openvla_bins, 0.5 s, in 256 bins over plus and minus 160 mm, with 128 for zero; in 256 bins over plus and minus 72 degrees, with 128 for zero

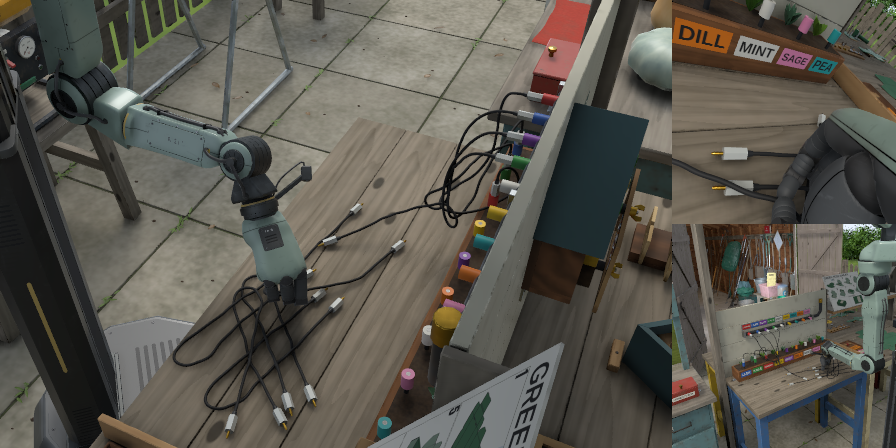R -73 129 1277, 10 72 68, 31 63 -71, 0, tips 23 46 130, 25 62 131, 8 54 76, -13 51 67. Base. Camera 980, 0 -74 -68

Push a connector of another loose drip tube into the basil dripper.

126 131 128 128 128 128 0 128 128 128 128 128 128 128 128 128 128 128 128 128 128 128
